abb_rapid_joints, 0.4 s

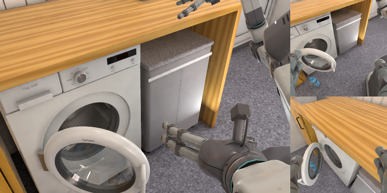R joints 15 68 74 123 -93 90 -83, 532 -461 1027, 87 6 -49, 9 -100 3, 126, tips 0 -75 146, 12 74 147, -12 74 147. L joints 73 56 -2 129 -64 82 -111, 465 138 998, 19 -85 -49, -98 -14 -14, 126, tips 0 75 145, 12 -74 147, -12 -74 147. Torso joints 18. Camera 535 471 1342, 10 -78 -62, -99 -13 0
T_ROB_R: MoveAbsJ [14.8,68.1,73.5,122.9,-92.5,89.9,-82.5], vmax, fine, tool0;
T_ROB_R: g_MoveTo 126.1;
T_ROB_R: Set_thumb [0.0,-74.9,145.6];
T_ROB_R: Set_index [11.5,73.6,146.8];
T_ROB_R: Set_middle [-11.5,73.6,146.8];
T_ROB_L: MoveAbsJ [73.2,55.6,-2.5,128.5,-64.0,81.7,-111.5], vmax, fine, tool0;
T_ROB_L: g_MoveTo 126.1;
T_ROB_L: Set_thumb [0.0,75.2,145.4];
T_ROB_L: Set_index [11.5,-74.1,146.5];
T_ROB_L: Set_middle [-11.5,-74.1,146.5];
Set_torso [18.3];

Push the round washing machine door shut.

T_ROB_R: MoveAbsJ [11.5,59.6,68.9,127.0,-97.8,84.2,-86.5], vmax, fine, tool0;
T_ROB_R: g_MoveTo 103.5;
T_ROB_R: Set_thumb [0.0,-59.4,145.0];
T_ROB_R: Set_index [11.5,58.0,146.2];
T_ROB_R: Set_middle [-11.5,58.0,146.2];
